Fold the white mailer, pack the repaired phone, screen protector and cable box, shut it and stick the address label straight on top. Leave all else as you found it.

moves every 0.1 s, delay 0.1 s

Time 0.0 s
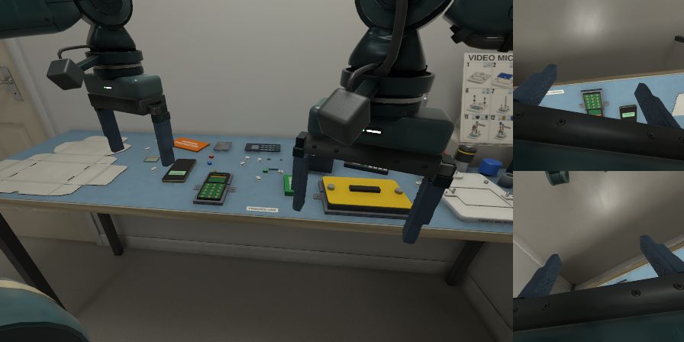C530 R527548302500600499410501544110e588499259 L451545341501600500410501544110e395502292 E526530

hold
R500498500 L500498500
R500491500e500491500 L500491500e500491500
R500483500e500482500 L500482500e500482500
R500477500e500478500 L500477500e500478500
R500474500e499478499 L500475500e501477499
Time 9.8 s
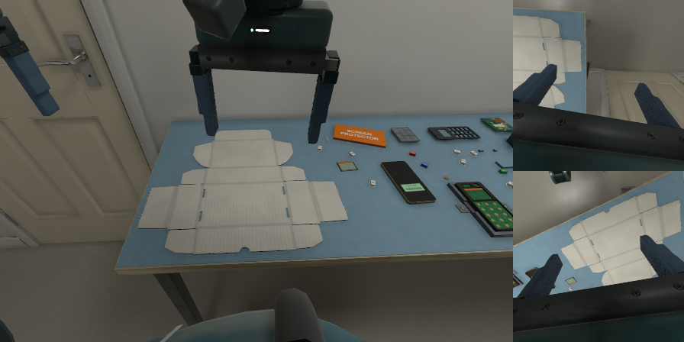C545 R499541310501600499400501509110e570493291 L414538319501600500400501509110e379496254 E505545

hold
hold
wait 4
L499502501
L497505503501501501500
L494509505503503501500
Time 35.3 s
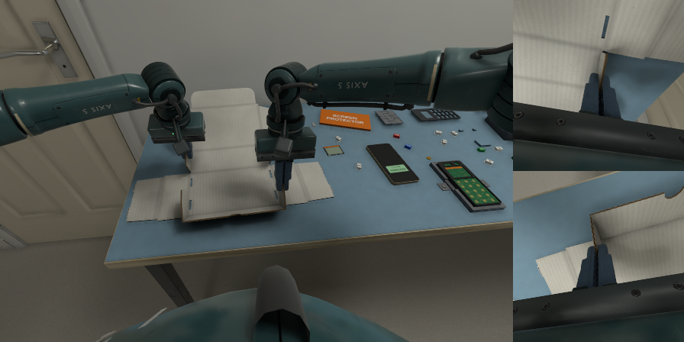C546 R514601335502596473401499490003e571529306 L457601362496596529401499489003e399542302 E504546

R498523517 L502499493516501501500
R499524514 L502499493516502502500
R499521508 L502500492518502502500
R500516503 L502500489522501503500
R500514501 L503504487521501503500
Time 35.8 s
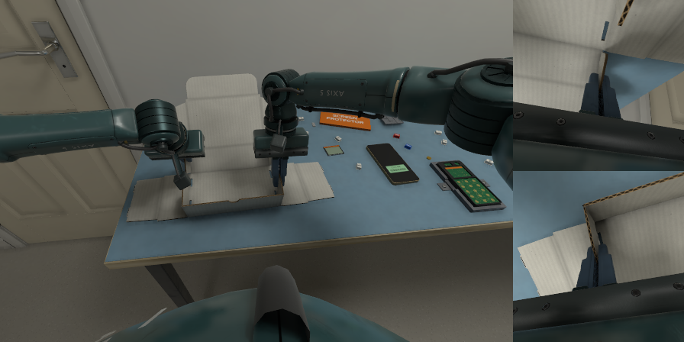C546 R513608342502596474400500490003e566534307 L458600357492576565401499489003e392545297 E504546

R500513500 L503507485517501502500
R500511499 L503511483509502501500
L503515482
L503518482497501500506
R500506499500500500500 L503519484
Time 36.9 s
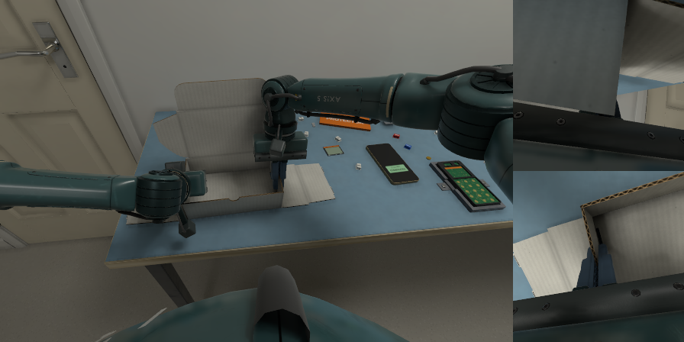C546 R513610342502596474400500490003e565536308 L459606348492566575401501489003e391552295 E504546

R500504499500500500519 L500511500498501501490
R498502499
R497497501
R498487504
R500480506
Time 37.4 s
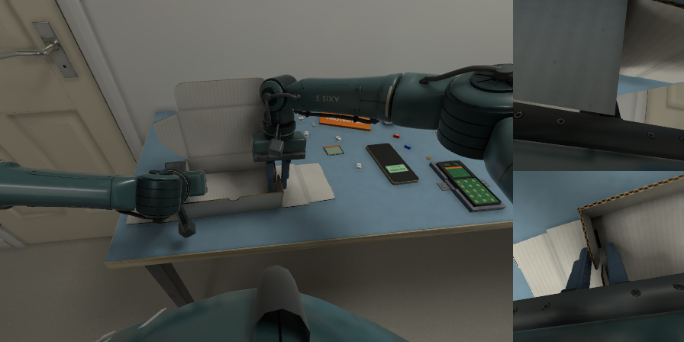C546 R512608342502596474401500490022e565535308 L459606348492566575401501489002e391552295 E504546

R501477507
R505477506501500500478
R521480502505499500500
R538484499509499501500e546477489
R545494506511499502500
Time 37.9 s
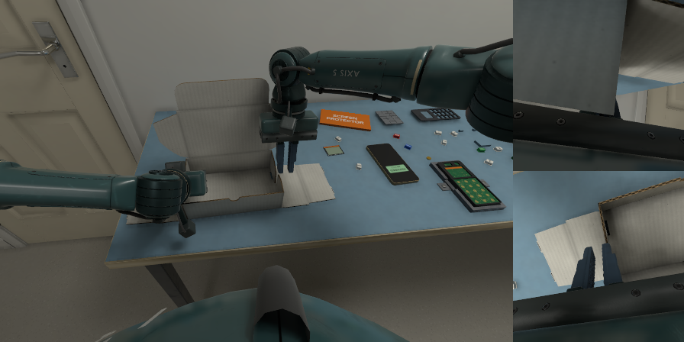C546 R524596344501599484401500489000e575526305 L459606348492566575401501489002e391552295 E504546

R546504515511499501500
R545511521511499501500 L500510501498501499500
R543515524510499501500 L500510501498501498500
R538524522506500500500 L499510501498501497500
R531530518 L499510500498501496500
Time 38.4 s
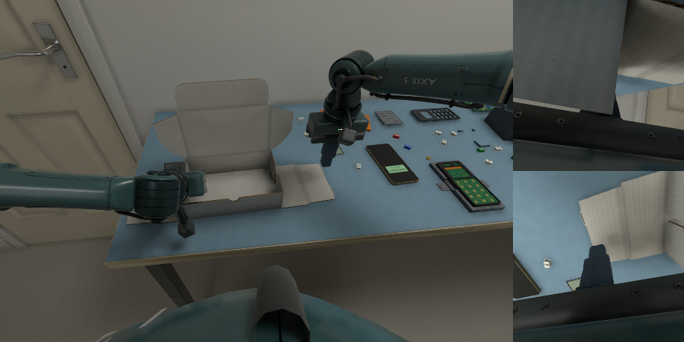C546 R545603353500600500401500488000e592528299 L459606348494566575401503490002e390552294 E504546

R518532510
R505528503 L500510501498500498500
R494517500 L500510501498500499500
R489505500
R490495500
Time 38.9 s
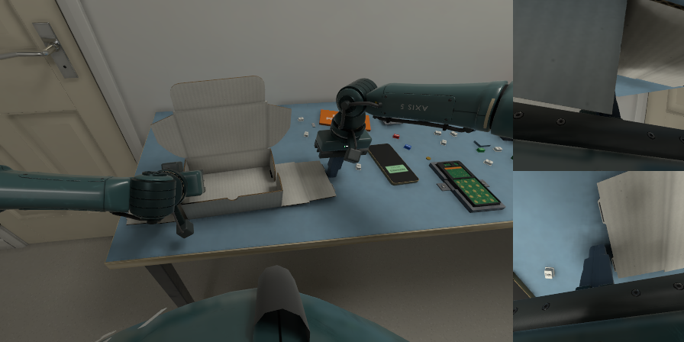C546 R548614355500600500401500488000e592534300 L459606348496566575401506490002e389552293 E504546

R493489500501500501500e499490500
R489484499504500506500 L501510501498501501500
R485480499507500511500 L501510501498501503500
R481481498508500515500 L501510501497501503500
R481483498508500517510 L501510501498501503500
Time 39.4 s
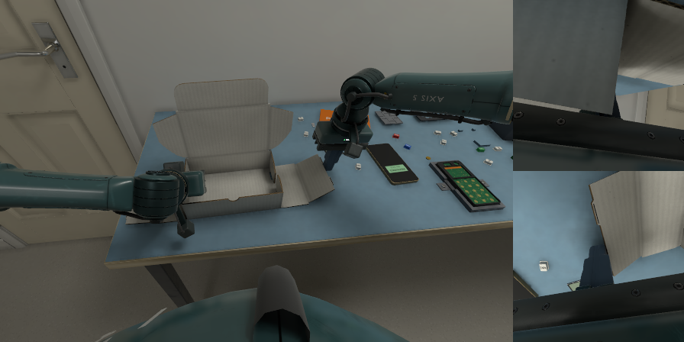C546 R543605355487599510401488488000e598530296 L459606348493566575401502490002e390552294 E504546

R482488498507501518509
R483492498506502519522
R483496498506502519500 L500510501498501501500
R483497498506503518522
R483499498506504517500
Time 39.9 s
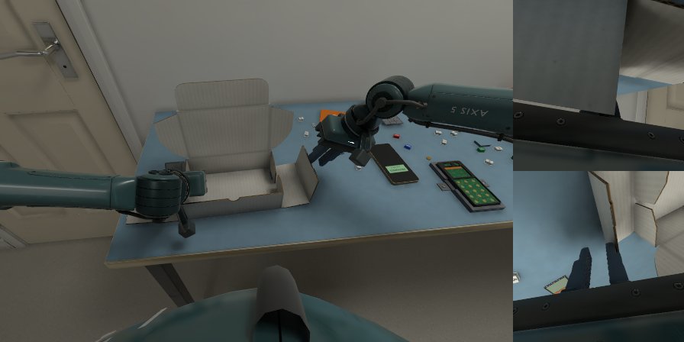C546 R534600353456587523410457489030e609535289 L459606348493566575401501490002e391552295 E504546

R484501499507505516520
R486502500509506514500
R487502500510508511520
R487501499510508508500
R486500497510507505511
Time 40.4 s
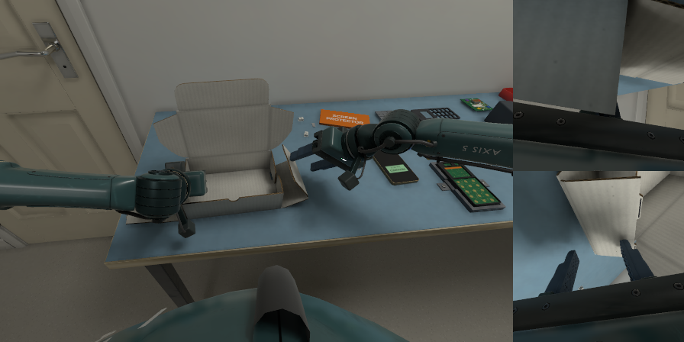C546 R525601352442567546422439490068e614540284 L459606348493566575401501490002e391552295 E504546

R485500497509507502500
R483499498509507499500
R480498499507505494500
R479497499504503491496
R479498499502501487500
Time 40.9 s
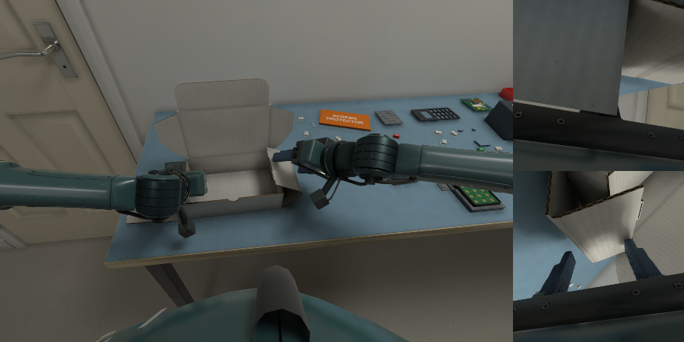C546 R516599351450564559417445490068e609548287 L459606348493566575401501490002e391552295 E504546

R480500499502500484490
R483503499502500483500
R488506499502500482489
R493509500501500482500
R497510500501500482492
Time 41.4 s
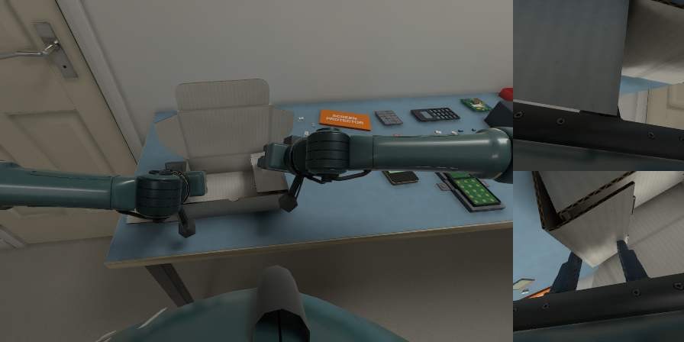C546 R508600350473574562404475488048e594544298 L459606348493566575401501490002e391552295 E504546

R500512501502500482500
R501513501502500482497
R503515501501500487500
R504518501500500495494
R505515502
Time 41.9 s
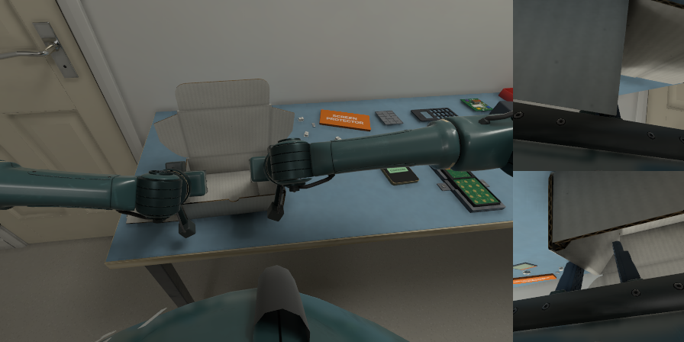C546 R509606350491576564401500487034e584543303 L459606348493566575401501490002e391552295 E504546

R505510502499500500491
R505504502
R506501502499501500490
R507499502500501499490
R507499503500501499500
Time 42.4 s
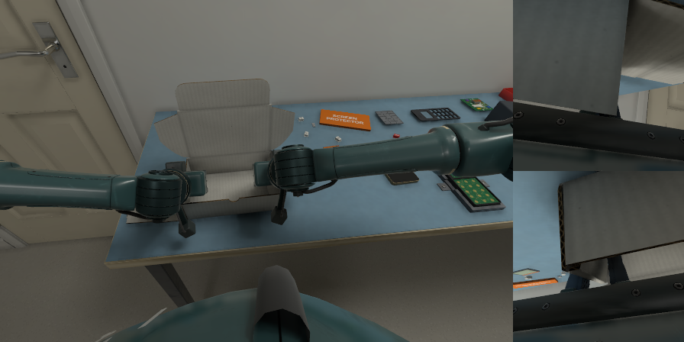C546 R511608350490576564401499487020e586544302 L460606348493566575400501490002e391552295 E504546

R505499503
hold
hold
R504500502500501499491
hold
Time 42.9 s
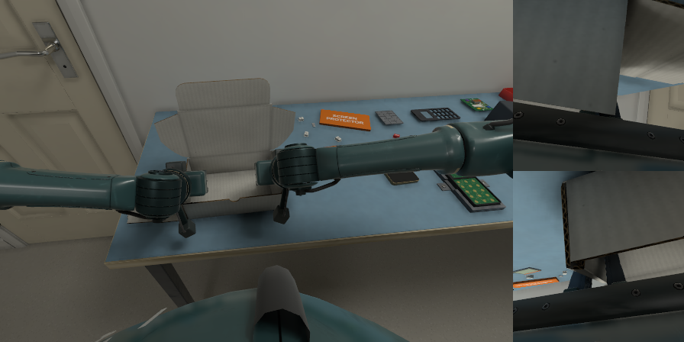C546 R511608350491577564401499487014e587543302 L460606348494566575400501491002e391552295 E504546

R502500502
Re496494502
Le502499502
hold
hold
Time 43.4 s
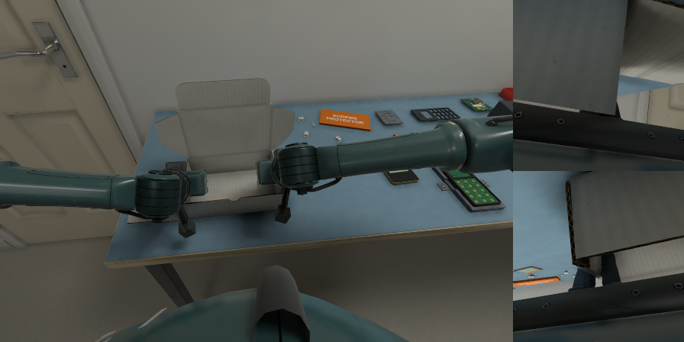C546 R512608350491577564401500487010e586542302 L460606348494566575400501491002e391551295 E504546

R500505501
R500510500
R500514500
R500518500
R500519500
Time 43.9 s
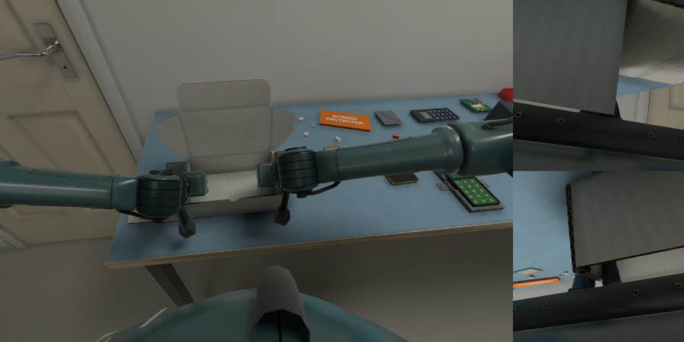C546 R512610350491576565401500487010e586543303 L460606348494566575400501491002e391551295 E504546

R500519500
R500518500
R500518500
R500518500
R500516500
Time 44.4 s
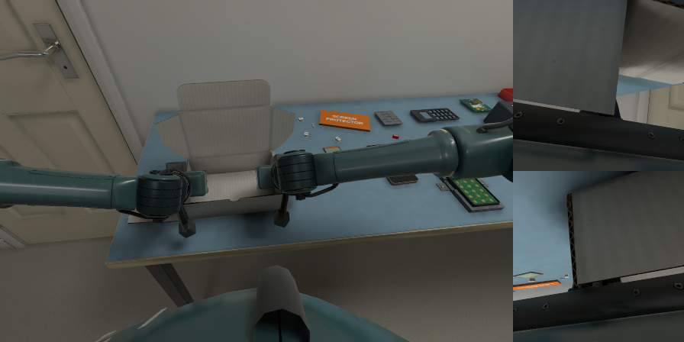C545 R512611350492577564401500487010e586544303 L460606348494566575400501491002e391551296 E504546

R500510500500500500500
R500504500
R500502500
hold
hold
R499501501501500500497 L499505500498499501520
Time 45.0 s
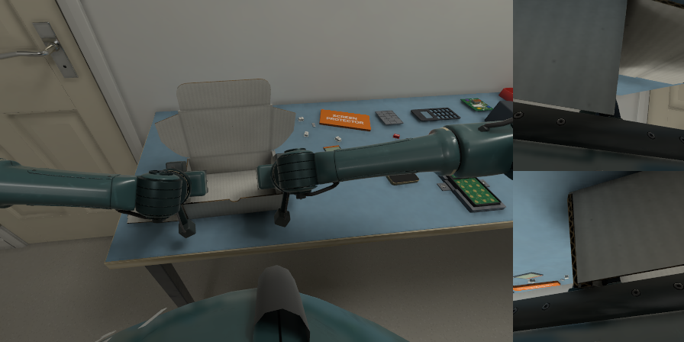C546 R512611350492577563401500487010e586543302 L460606348494566575400501491002e391551295 E504546

R500500501 L501499499
R500500501 L501489495
R500500500 L500479491
L499476489
L496477489498500500478
